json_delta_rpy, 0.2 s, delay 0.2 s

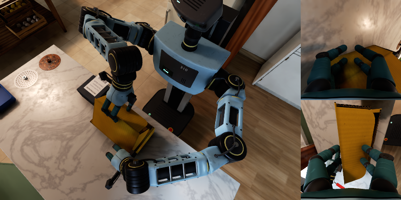R 456 -38 1102, 32 0 -95, -95 0 -32, 49, tips 19 -33 131, 19 33 131, -19 32 131, -19 -32 131. L 573 32 955, 0 -54 -84, 0 -84 54, 16, tips 18 16 131, 19 -16 131, -19 -16 131, -19 16 131. Base. Camera 553 165 1616, -35 -25 -90, -62 78 3

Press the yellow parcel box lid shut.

{"right": {"position": {"x": -5.4, "y": -0.3, "z": -18.5}, "rotation": {"roll": 0.2, "pitch": -4.5, "yaw": -0.1}}, "left": {"position": {"x": 0.3, "y": -0.4, "z": -0.3}, "middle": {"middle_x": 0.0, "middle_y": -0.1, "middle_z": 1.0}}}
